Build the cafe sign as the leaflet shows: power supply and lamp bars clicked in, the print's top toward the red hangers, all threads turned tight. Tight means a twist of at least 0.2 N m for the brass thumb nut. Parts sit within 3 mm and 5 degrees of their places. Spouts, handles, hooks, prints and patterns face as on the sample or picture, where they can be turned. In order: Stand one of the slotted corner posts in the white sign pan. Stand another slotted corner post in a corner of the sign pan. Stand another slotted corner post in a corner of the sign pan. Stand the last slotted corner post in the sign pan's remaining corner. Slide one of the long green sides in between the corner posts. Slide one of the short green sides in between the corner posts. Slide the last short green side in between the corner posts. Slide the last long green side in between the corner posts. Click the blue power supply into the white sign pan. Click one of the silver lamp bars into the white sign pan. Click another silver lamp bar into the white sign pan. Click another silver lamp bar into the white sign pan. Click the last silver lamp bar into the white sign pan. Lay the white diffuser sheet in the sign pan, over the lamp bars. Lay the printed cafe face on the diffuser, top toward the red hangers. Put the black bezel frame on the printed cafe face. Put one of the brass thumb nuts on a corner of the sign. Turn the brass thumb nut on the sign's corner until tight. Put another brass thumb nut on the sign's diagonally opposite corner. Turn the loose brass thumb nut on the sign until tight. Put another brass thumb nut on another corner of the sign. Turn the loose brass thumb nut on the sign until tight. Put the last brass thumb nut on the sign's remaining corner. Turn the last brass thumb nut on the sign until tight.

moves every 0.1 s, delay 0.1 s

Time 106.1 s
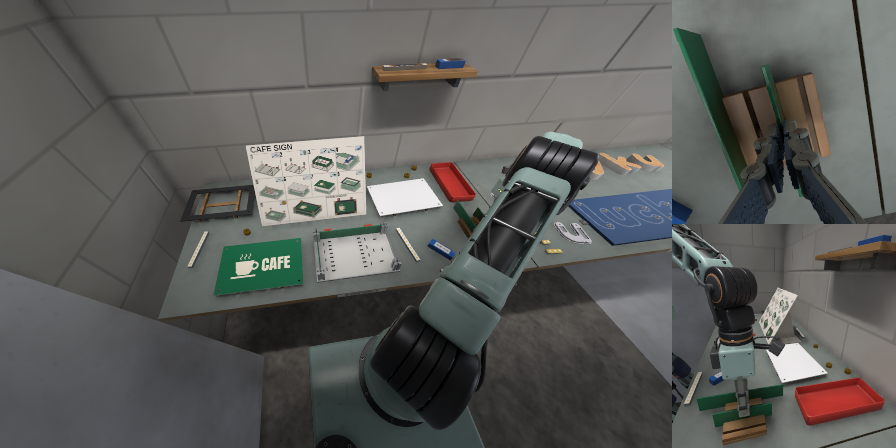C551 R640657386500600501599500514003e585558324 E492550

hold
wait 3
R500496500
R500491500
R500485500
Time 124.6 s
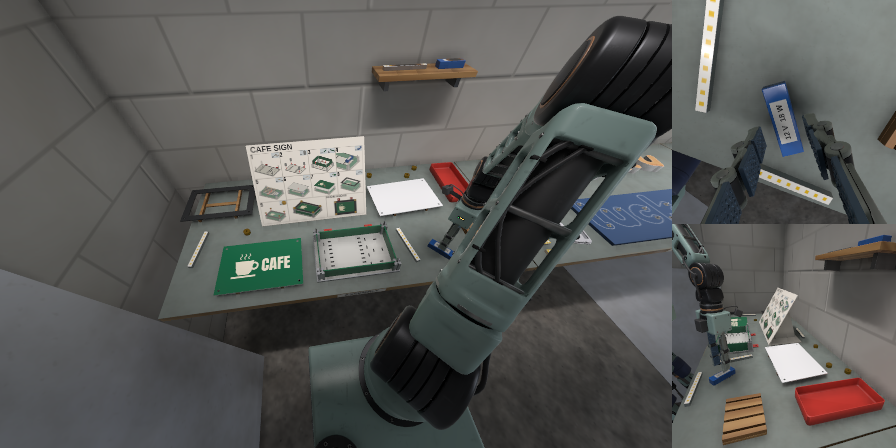C551 R592654360500600500568500574044e565521307 E492550

R500506500
R500512501
R500517501
R500518500
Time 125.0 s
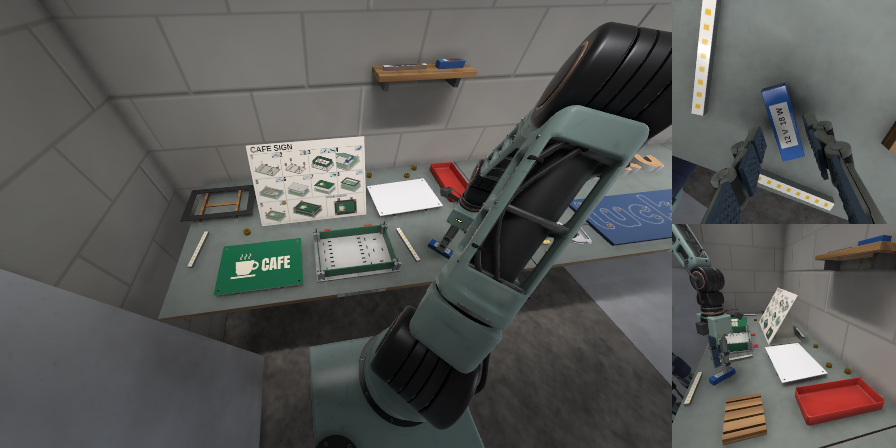C551 R592658360500600500568500574044e565522309 E492550

R500516499
R500512499
R500506500
hold
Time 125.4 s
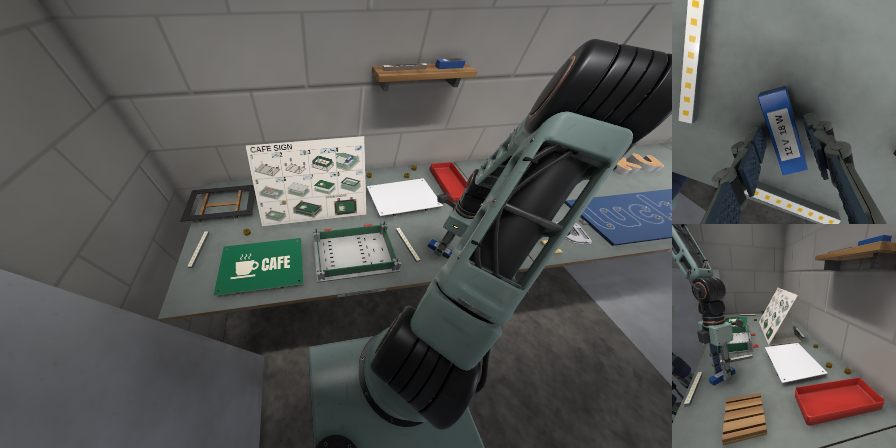C551 R592664360500600500568500574044e567525312 E492550

hold
R500500500500500500460
R500500500500500500460
R500500500500500500460
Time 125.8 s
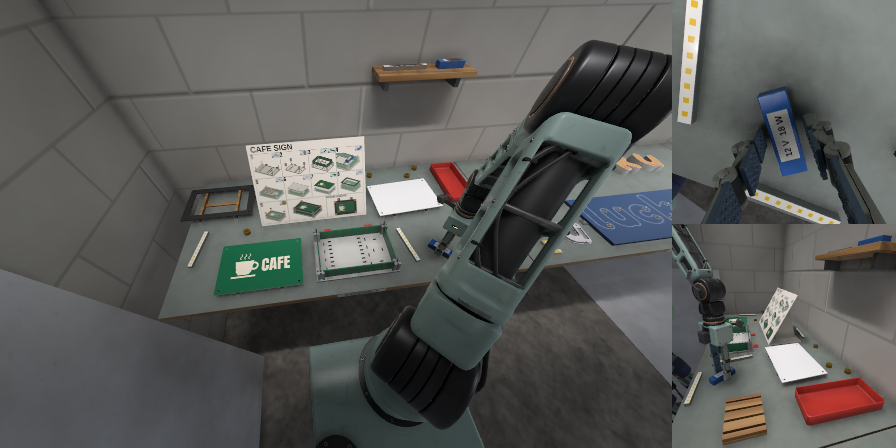C551 R592664360500600500568500574039e567526312 E492550

R500500500500500500466
hold
hold
hold
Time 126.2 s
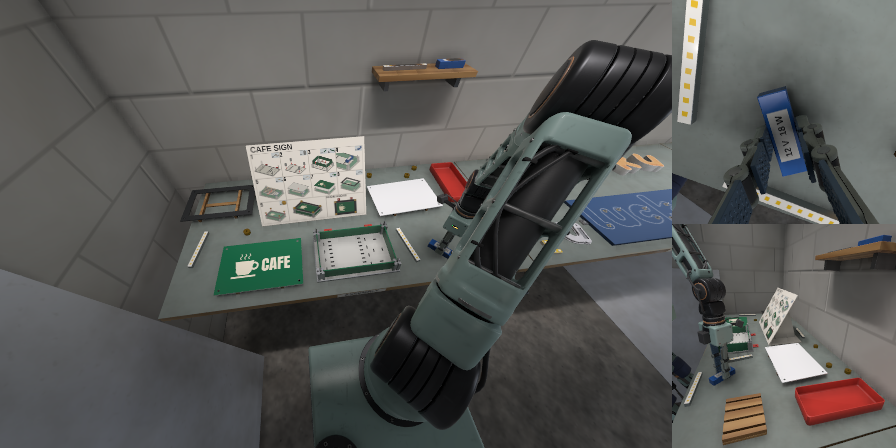C551 R592664360500600500568500574027e567526312 E492550

hold
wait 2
R496493500500501500500
R491486500500503500500
R477480500500508500500
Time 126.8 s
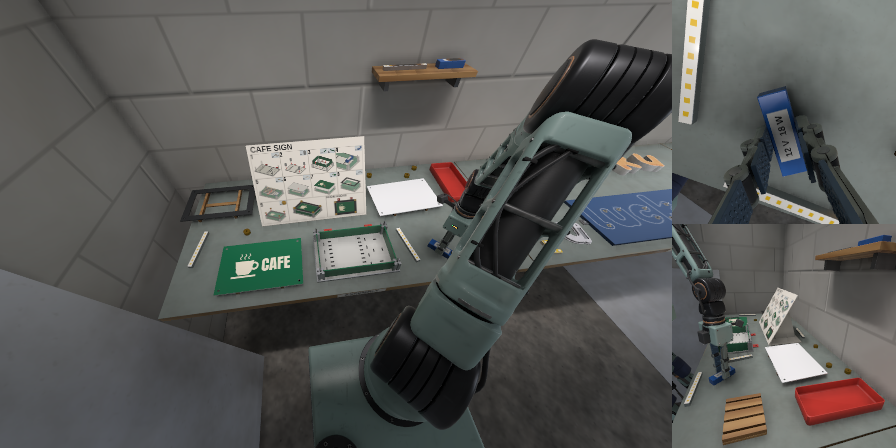C551 R592663360500600500568500573027e567525311 E492550

R463477500500513500500
R453477500500516500500
R449480500500517501500
R448484500499518501500
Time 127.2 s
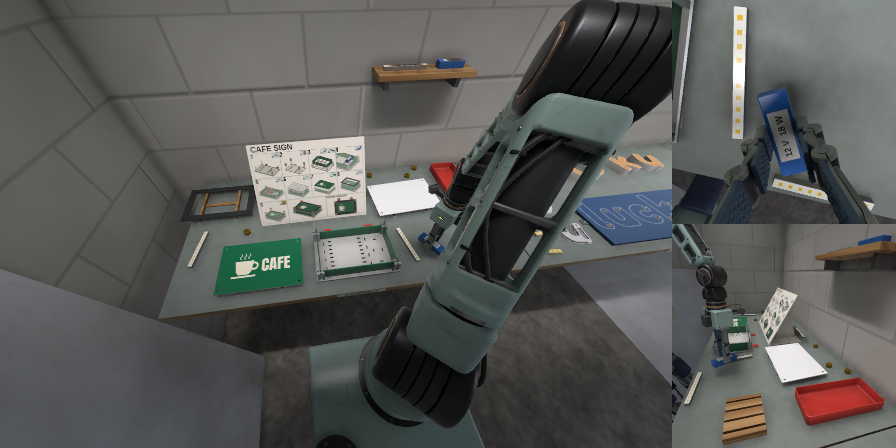C551 R577654360501600501580499560027e555517308 E492550

R447487501499518501500
R446490501500519500500
R446493500500519500500
R451497499500517501500
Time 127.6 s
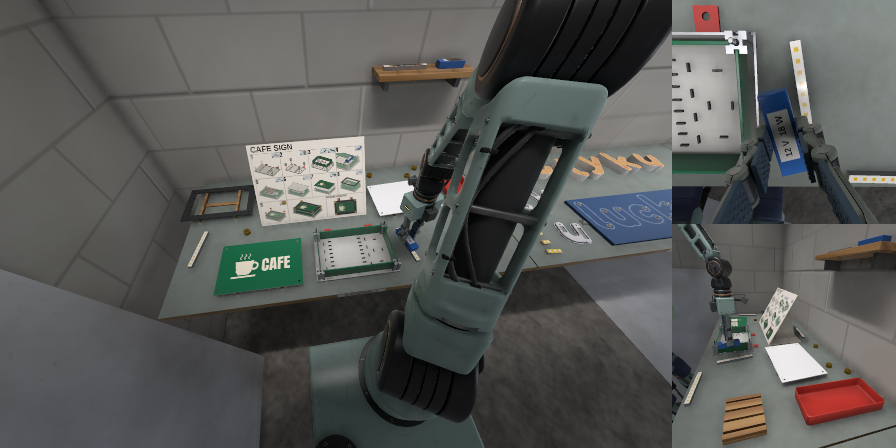C551 R554648360500600501593499536027e541511305 E492550

R459503500500514501500
R473507500500510501500
R486509500500505501500
R495506500500502501500
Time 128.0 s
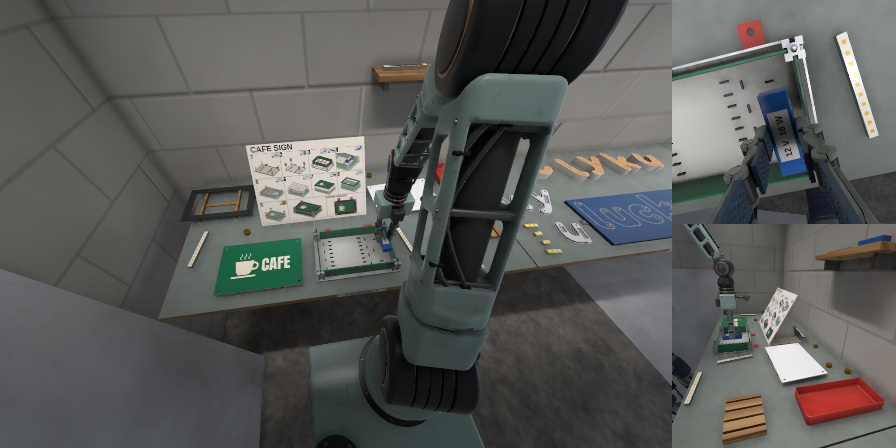C551 R537649360500600501599499516027e532510305 E492550

hold
hold
R501500500
hold
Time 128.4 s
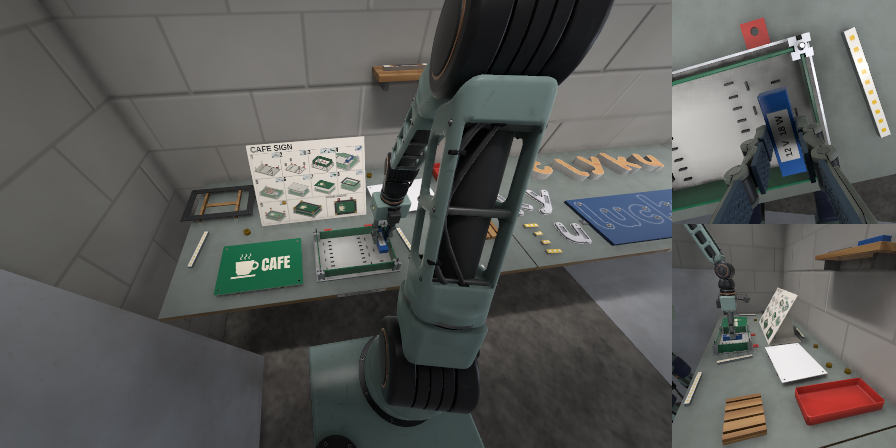C551 R535650360499600501599500514027e532511306 E492550

hold
R500507500500500499500
R500515500500501499500
R500520500
